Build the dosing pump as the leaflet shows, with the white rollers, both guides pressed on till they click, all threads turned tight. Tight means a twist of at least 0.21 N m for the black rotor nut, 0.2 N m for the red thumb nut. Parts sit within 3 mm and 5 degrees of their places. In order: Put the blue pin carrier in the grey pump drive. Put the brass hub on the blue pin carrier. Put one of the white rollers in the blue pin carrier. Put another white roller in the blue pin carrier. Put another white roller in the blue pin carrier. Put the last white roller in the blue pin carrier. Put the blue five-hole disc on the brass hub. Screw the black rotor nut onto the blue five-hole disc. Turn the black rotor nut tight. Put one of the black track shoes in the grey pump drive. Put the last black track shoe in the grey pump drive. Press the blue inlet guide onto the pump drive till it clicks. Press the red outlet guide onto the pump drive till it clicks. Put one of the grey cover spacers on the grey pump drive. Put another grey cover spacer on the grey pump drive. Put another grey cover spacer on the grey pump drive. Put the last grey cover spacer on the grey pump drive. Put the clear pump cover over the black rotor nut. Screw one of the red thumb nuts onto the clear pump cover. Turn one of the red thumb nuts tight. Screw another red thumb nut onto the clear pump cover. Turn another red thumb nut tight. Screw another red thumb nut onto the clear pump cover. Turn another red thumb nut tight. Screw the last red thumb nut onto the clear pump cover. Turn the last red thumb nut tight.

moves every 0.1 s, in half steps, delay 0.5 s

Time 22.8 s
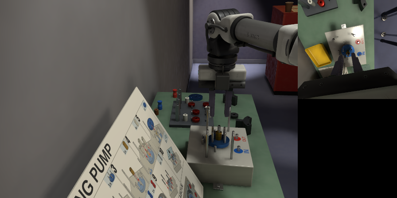C524 R541589424500600500599500486025e577534341

R508554583500482500500e445538571
R507564579502482499500e447552571
R507568577502482499500e457540570
R508566575501482502500
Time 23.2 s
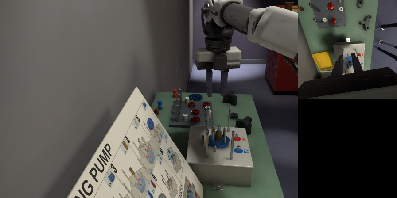C524 R543584444500600500600500499025e564531356

R509562570501484502500
R507556562500486500500
R504546551502488499500
R504534536502490501500
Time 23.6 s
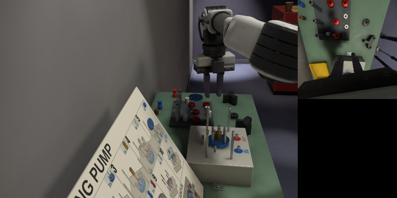C524 R544595462501600500599499513025e553536372

R502520522501494502500
R500508508500498500500
hold
R500500500
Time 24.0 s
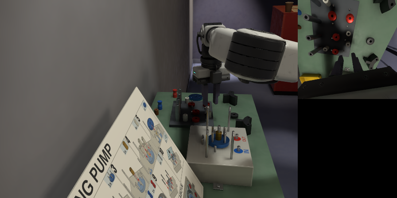C524 R546608477501600499597499525025e546541387

hold
R500508500
R500524500
R500532500
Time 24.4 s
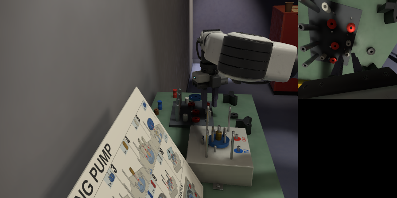C524 R546613483500600500596500529025e545543393

R500530500
R500520500
hold
hold
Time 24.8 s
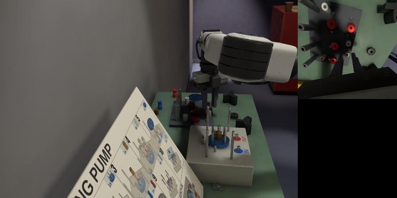C524 R546613483501600500596500529025e545543393

hold
R500500500500500500474
hold
hold
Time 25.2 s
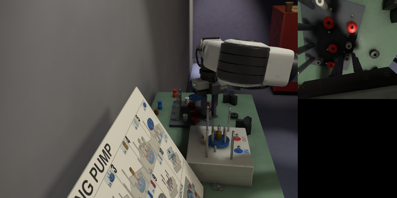C524 R546619483501600500596500529025e544546393

hold
hold
hold
R500488500
R499468498502500501500
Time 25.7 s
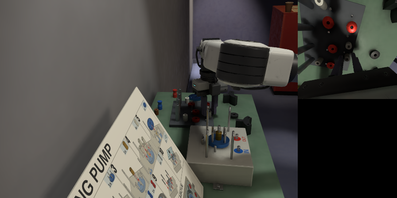C524 R546620483500600500596500529023e544546393

R498448486502498501500
R495436466500496500500
R492430446498496501500
R489430430500494500500
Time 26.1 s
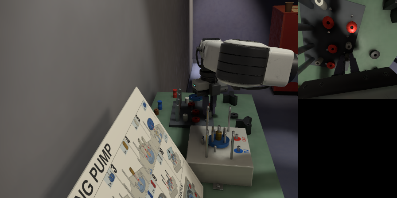C524 R546620483501600500596500529014e544546393

R487430423499494498500
R487432421498496499500
R489434422498496501500
R489434420500494500500
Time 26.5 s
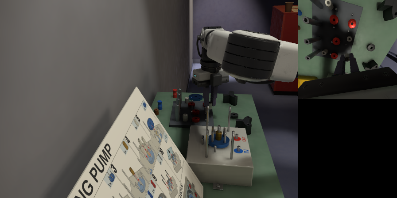C524 R546608478500600501595500531014e546541388

R488442416500494500500
R485458409498494499500e546500427
R486484404498494499500
R484512403500494500500
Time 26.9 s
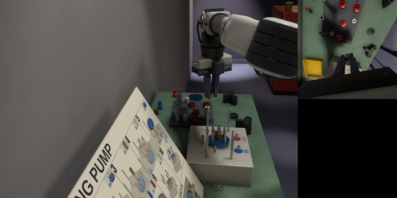C524 R543593462500600501594500534014e553534373

R488534416500496500500
R491552438500496500500
R494556462498496501500
R497548480
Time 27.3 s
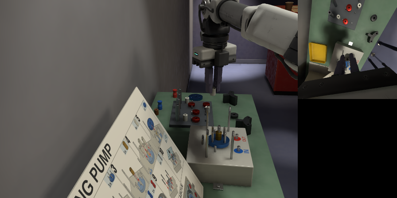C524 R540582443500600501592500539014e563531357

R498532492500498500500
R499514498
hold
hold
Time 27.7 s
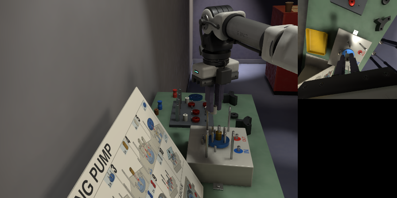C524 R538590427500600501591500542014e572537343

hold
R500502500
R500504500
R500506500498502499500
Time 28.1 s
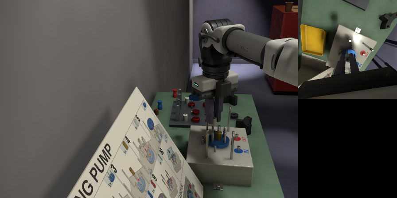C524 R537596425500600501590500543014e573541341

R498510501
R498510501500500500500
R500510500
R502512499
R500512500
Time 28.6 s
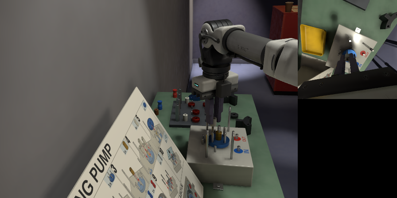C524 R538597425500600501590500543014e573541341

R500510500
R500510500
R500510500
R500512500
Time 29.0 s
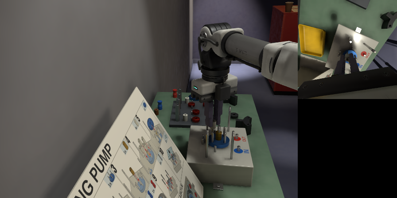C524 R537599425500600500591500542014e573541341

R500512500
R500510500
R501510502
R501510502
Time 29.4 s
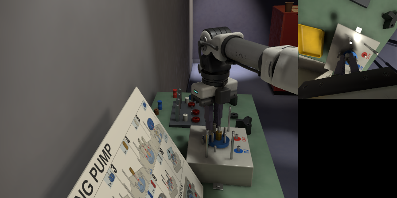C524 R537601425500600500591500542014e573542341

R500508500
hold
hold
R500502500500500500510
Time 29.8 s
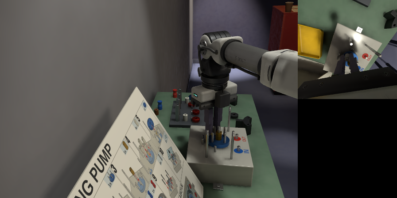C524 R537603425500600500591500542014e572544341

R500502500500500500508
hold
hold
R500498500
R500480500
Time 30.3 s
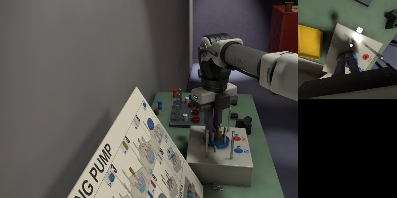C524 R537605425500600500591500542014e572544341

R500458500500498500504
R498436507500492500500
R495426518500484500500
R489430542500480500500
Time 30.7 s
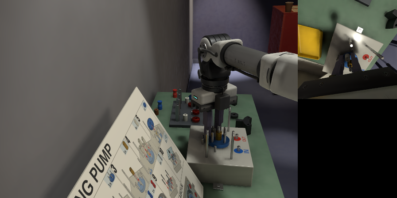C524 R537605425500600500591500542022e572544341

R482442569500478500500
R477464589499476498500
R476488596499474498500
R476514596500476500500
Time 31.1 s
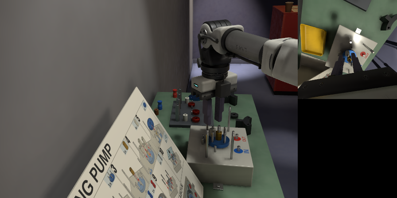C524 R537595426500600500589500546026e573540342

R478534593501476502500
R479552589501476502500
R480562584500476500500
R480566580500476500500
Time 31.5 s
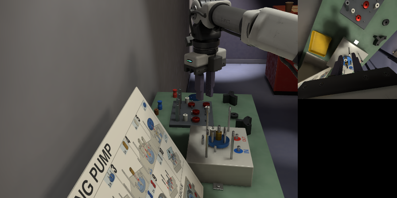C524 R533584442501600500580499560026e565531354

R481568576501476502500
R487570559501478502500
R492568539501482502500
R495558520502486501500
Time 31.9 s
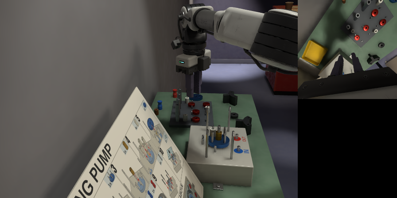C524 R529592461501600500567500574026e555531372

R498542507502490499500
R501524502500494500500
hold
hold
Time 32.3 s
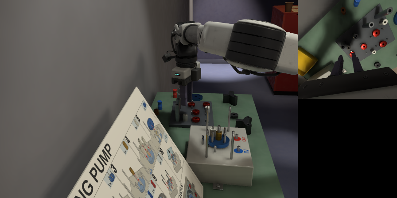C524 R525606476501600499554500584026e548537387

hold
R498512501
R498526501
R500530500
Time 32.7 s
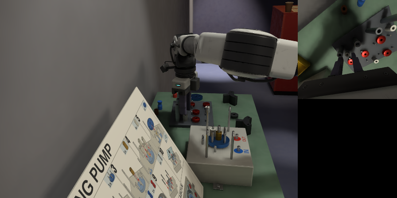C524 R525614477500600500548500588026e546541390

R500524500
R500512500
hold
hold
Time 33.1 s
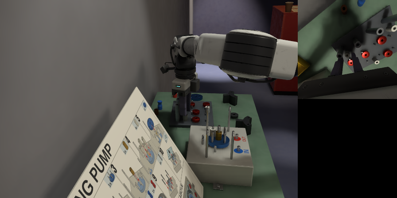C524 R525615478500600500548500588026e546541391

R500500500502500499474
hold
R500500500500500500500
hold
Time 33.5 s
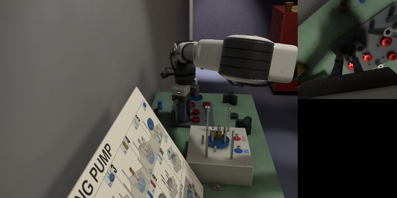C524 R525620478500600500548500588026e545544391

hold
hold
R500490500
R500470500
R499444498500504500500
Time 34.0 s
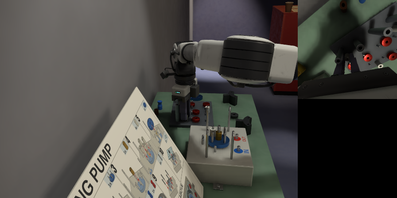C524 R525619478500600500548499588015e545544391

R499426496500508500500
R505418482500510500500
R513422457500512500500
R519428435500512500500e528470434
R523436423500512500500e526494422
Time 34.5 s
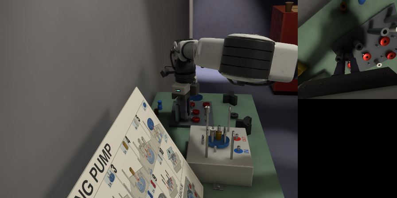C524 R525617478500600500548499588014e545542391

R523440419500512500500e526508422
R523442417499512498500e533502423
R526450414499512498500
R529462409498512501500
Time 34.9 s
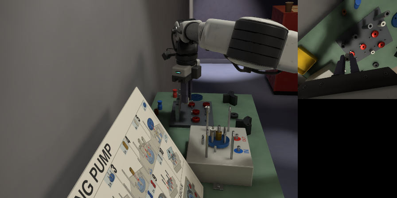C524 R526600473500600501555500584014e549534385

R530478405498512501500
R529492403499512498500
R530510405499512498500
R529528409499512498500e568518423
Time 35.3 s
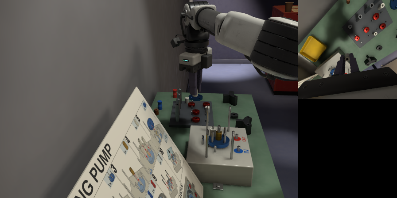C524 R531587456500600501562499579014e555533368

R526542420500512500500
R520550436500510500500
R513550455500508500500
R508544475499506498500
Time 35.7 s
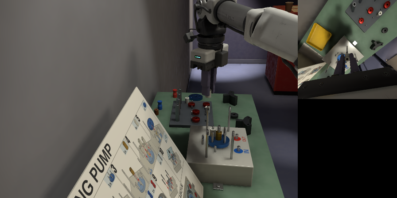C524 R537582437500600501569500573014e567533351

R503528489
R501512496
hold
hold
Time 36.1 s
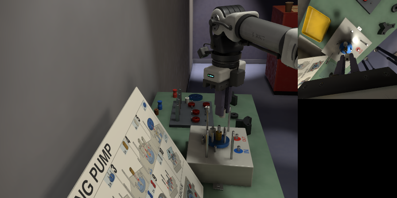C524 R543590419500600501575500567014e580539336

hold
R500502500
R500504500499500502500
R500508500
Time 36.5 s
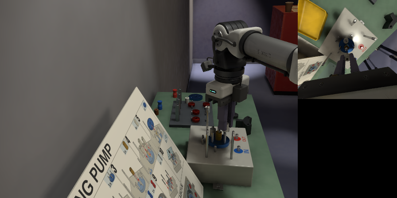C524 R543596416501600501576499565014e582543333

R498510501
R498510501
R500510500
R500510500
R500512500
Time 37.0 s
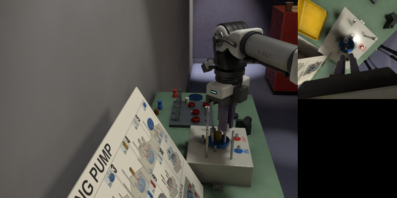C524 R544597416500600500576500565014e582543333

R500512500
R500512500
R500510500
R500510500
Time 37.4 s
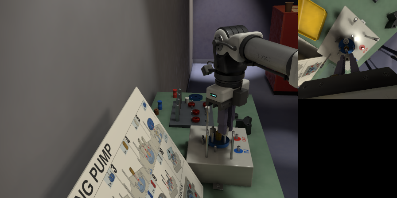C524 R543599416499600500576500565014e582543333

R500510500
R500512500
R500512500
R500510500
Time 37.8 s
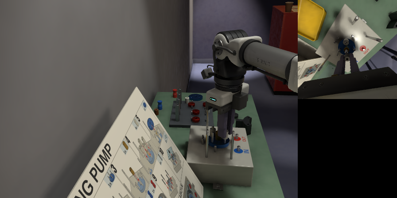C524 R543601416499600500576500565014e582545333

R500508500
hold
hold
R500500500
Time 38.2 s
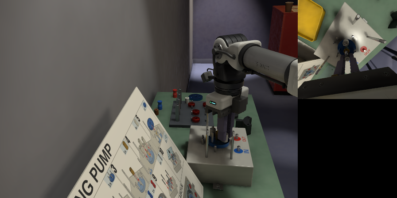C524 R543604416500600500576500565014e582546333

hold
hold
hold
R500500500500500500510
R500500500500500500507
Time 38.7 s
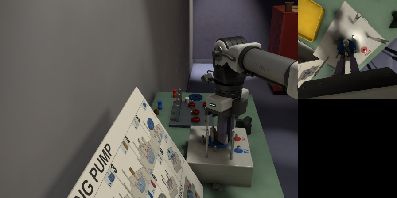C524 R543605415499600500576501565014e582546333

hold
hold
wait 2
R500492500
R500474500
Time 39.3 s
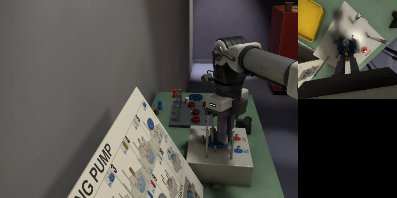C524 R543605416499600500576500565014e582546333

R500452506500504500504
R501434520500512500500
R502426539499520498500
R502430562499524498500
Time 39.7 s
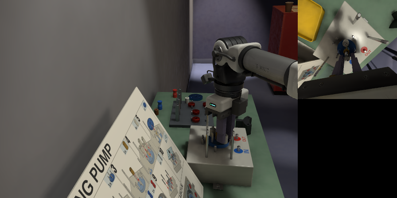C524 R543605415500600500576500565021e582546333

R501446581500526500500
R504472596500526500500
R504496605500526500500
R504514607500526500500
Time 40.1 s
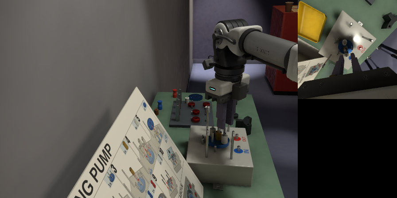C524 R544593419499600500580500560025e581542335

R503528603500526500500
R504544598500524500500
R503556595502524499500
R504562590502526499500
